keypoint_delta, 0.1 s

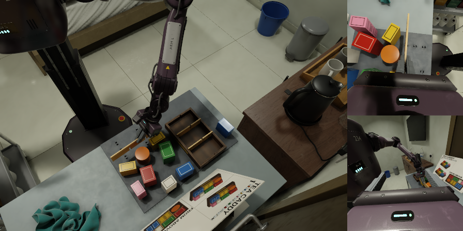R -508 538 394, 93 7 37, 36 11 -92, 110. L -124 905 398, -43 83 -35, -62 1 78, 4. Base. Camera 1015, 2 87 49, 100 -2 0

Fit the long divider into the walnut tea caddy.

R500500501499500499499500499 L514471510508499486506499495 B500500500
